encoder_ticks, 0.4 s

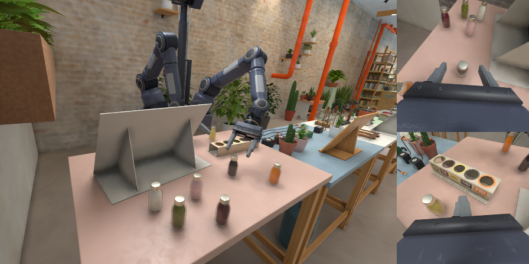R joints -46 63 -8 120 149 44 -1, 343 199 75, 25 80 -55, 96 -29 0, 0. L joints 33 44 12 88 45 26 72, 622 298 106, 60 -45 -66, -60 -80 0, 77. Torso joints 584. Base. Camera 1294 115 403, -94 3 -33, 0 100 9
1526,2768,1953,3409,3746,2548,2032,0,2420,2552,2186,3045,2564,2343,2872,77,584,0,0,2048

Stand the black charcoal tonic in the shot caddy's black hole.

1525,2768,1953,3409,3747,2548,2031,0,2401,2603,2189,3009,2569,2318,2870,48,584,0,0,2048
